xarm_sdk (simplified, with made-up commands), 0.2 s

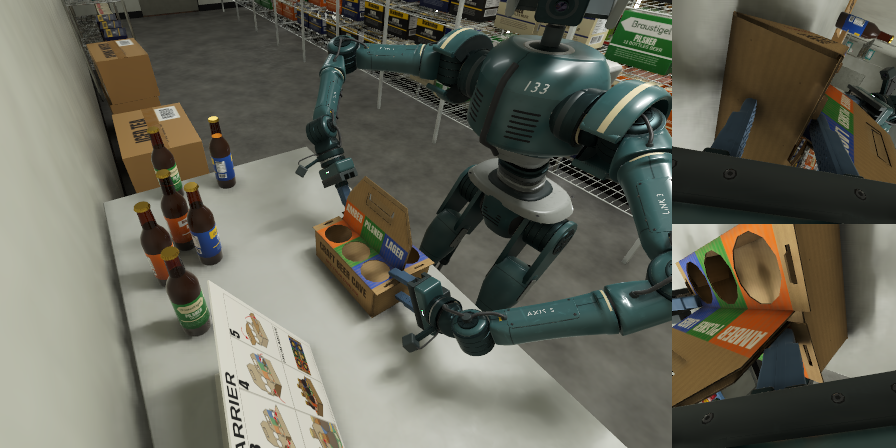R 439 -116 916, -3 65 -76, 2 -76 -65, 0. L 459 114 871, 0 -93 -37, 13 -36 92, 54. Base. Camera 855 501 1507, -39 -65 -65, -86 51 1
right.set_servo_cartesian([438.9, -115.7, 916.1, -139.7, 0.7, 2.2])
right.set_gripper_position(0)
left.set_servo_cartesian([459.1, 114.0, 871.1, 111.6, 6.9, 2.4])
left.set_gripper_position(419)
base.move(0.0, 0.0, 0.0)

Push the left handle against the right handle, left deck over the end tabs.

right.set_servo_cartesian([442.2, -114.5, 905.7, -139.8, 0.6, 2.1])
left.set_servo_cartesian([457.4, 114.3, 864.3, 112.4, 7.4, 2.4])
left.set_gripper_position(405)
